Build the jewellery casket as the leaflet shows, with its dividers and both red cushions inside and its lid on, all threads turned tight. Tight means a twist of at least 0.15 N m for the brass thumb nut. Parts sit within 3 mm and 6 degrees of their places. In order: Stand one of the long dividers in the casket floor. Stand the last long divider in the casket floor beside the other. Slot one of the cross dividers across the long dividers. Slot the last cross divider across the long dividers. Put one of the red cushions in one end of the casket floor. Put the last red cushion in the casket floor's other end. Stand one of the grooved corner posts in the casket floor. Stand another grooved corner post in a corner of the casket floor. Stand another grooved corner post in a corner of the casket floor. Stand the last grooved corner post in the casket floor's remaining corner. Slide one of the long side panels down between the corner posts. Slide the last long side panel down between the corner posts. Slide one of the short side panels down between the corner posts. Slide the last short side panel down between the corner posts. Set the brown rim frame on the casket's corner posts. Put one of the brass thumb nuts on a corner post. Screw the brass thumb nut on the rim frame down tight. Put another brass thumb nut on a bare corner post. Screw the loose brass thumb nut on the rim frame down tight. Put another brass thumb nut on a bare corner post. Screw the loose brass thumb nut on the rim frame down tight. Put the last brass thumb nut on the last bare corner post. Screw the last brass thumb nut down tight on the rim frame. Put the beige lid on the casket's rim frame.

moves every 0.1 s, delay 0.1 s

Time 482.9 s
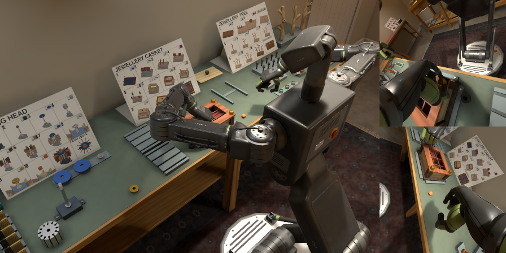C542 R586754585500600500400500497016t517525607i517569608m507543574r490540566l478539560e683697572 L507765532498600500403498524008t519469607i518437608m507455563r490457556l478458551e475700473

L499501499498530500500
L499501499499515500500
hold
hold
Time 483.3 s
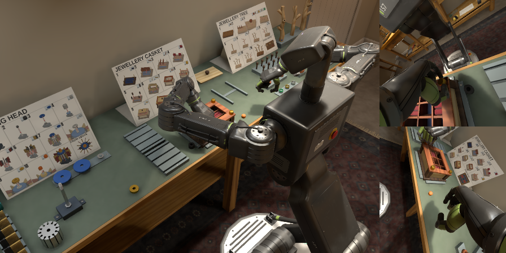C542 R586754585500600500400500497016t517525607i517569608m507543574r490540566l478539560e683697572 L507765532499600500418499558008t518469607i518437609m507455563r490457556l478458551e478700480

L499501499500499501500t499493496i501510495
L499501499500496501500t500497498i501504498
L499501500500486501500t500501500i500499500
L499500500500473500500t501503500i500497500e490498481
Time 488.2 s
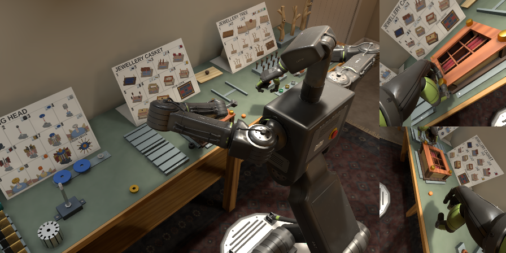C542 R585754585500600500400500497016t517525607i517569608m507543574r490540566l478539560e683697572 L507765532498600499553501415007t518469606i518437608m507456566r490459559l479460553e472686462

L500500498500527500500
L500500498500526500500m500499498r500499498l500499499
L500500499500526499500t500493497i502509496l500499499
L501500499500527499500t500491496i502511495r499499499e498493484
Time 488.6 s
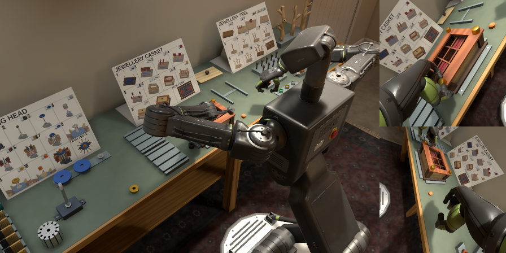C542 R585754585500600500400500497016t517525607i517569608m507543574r490540566l478539560e683697572 L507765532498600499515500401007t518469606i518437608m507455563r490458556l478459551e470683454

L501500498500527500500t500492496i502510495r499499499e499497488
L500500498500526500500t500493497i501509496e499497490
L500500499500526500500i502509495e500495495
L500500499500525500500t500491496i502510494e501497500
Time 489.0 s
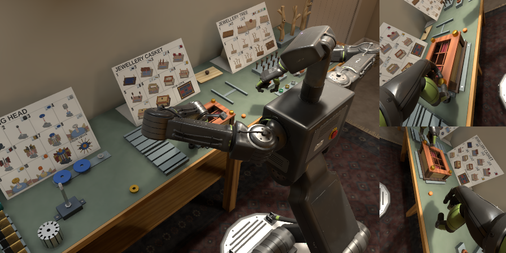C542 R585754585500600500400500497016t517525607i517569608m507543574r490540566l478539560e683697572 L507765532498600499476499403007t518469606i518438608m507455563r490457556l478458551e470683450

L499500499500525500500r500499500e500500500
L499500500500525500500t500493497i502508496e498510498
L499500499500525500500i502509495
L500500499500526500500t499490495i502511494
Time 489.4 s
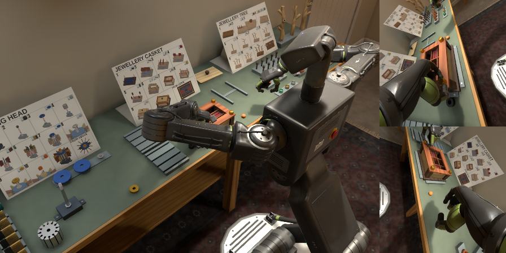C542 R586754585500600500400500497016t517525607i517569608m507543574r490540566l478539560e683697572 L507765532498600500443498418008t519469606i518438608m507455563r490457556l478458551e469687450

L500501499499527500500t499489494i502512493
L500500499499528500500t500487493i503514492
L500500498500528500500t499485493i503515491
L500500498500527500500t499484492i503516490
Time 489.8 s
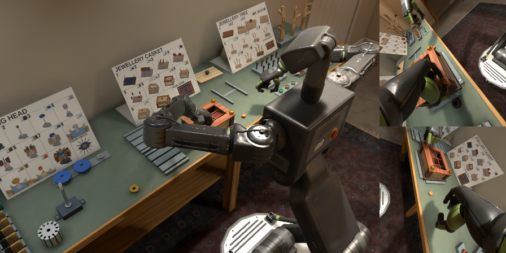C542 R585754585500600500400500497016t517525607i517569608m507543574r490540566l478539560e683697572 L507765532498600500415498447007t520469606i518438608m507455563r490457556l478458551e469695453

L500501498499527500500e503504519
L500501498499527500500
L500501498500522500500
L500501499500494500500
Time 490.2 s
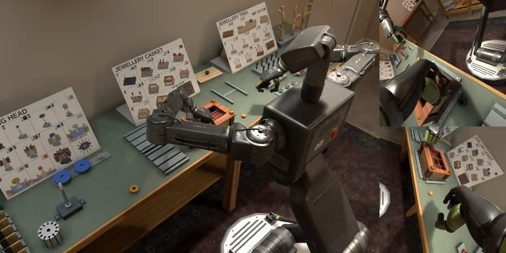C542 R586754585500600500400500497016t517525607i517569608m507543574r490540566l478539560e683697572 L507765532498600500402498481007t520469606i518437608m507455563r490457556l478458551e471698461

hold
hold
hold
hold
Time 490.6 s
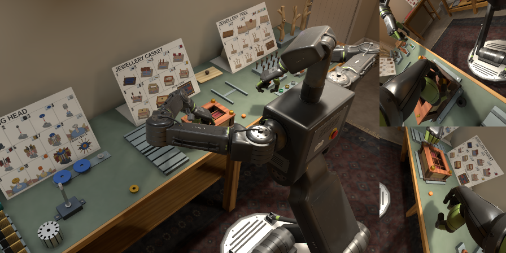C542 R586754585500600500400500497016t517525607i517569608m507543574r490540566l478539560e683697572 L507765532498600499405498469007t518469606i518438608m507455563r490457556l478458551e470697458

L500500499500504500500
L500500499500507500500e501496505
L500501499500510500500
L500501499500512500500
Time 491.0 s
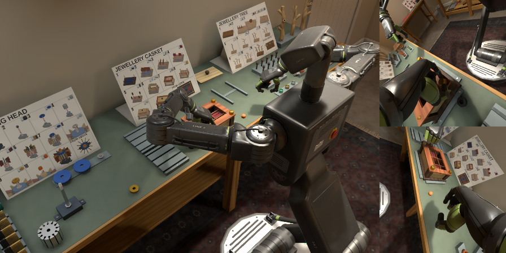C542 R585754585500600500400500497016t517525607i517569608m507543574r490540566l478539560e683697572 L507765532498600500403498478007t520469606i518437608m507455563r490457556l478458551e471697460

L500501499500513500500
L500501498500513500500
L500501498500510500500
L500501498500507500500
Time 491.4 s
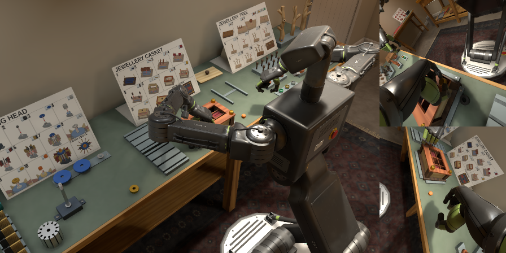C542 R586754585500600500400500497016t517525607i517569608m507543574r490540566l478539560e683697572 L507765533498600500400498494007t521469607i518437608m507455563r490457556l478458551e472698464

L499501498500505500500
L499501498500505500500
L499501498500505500500
L499501499500505500500
